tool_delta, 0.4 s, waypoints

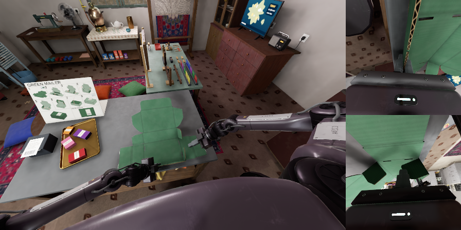R 113 665 296, -70 71 -13, 18 -1 -98, 0. L -78 707 187, 43 81 40, -18 -36 92, 3. Base. Head -15 52. Camera 1522, 1 78 62, 100 -1 0

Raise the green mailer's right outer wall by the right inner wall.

R560477425501515500500 L494506486499492497497 B500500500
